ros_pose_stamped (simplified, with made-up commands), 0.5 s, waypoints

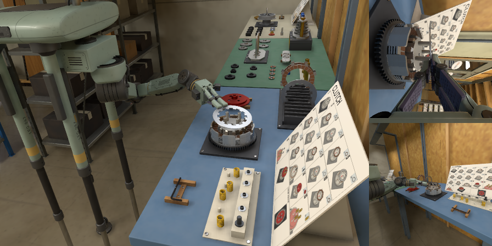R 636 47 119, 70 -70 -14, 10 -10 99, 2. Base. Camera 834 -919 605, -29 82 -49, 95 29 -8
pose: {position: {x: 0.6356, y: 0.0475, z: 0.1186}, orientation: {x: 0.697, y: 0.289, z: 0.252, w: 0.606}}
gripper: {position: 0.0016}
base: {forward: 0.0000, left: 0.0000, turn_left: 0.000}

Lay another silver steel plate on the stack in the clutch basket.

pose: {position: {x: 0.6358, y: 0.0475, z: 0.0910}, orientation: {x: 0.696, y: 0.291, z: 0.254, w: 0.605}}
gripper: {position: 0.0000}
base: {forward: -0.0001, left: 0.0000, turn_left: 0.000}
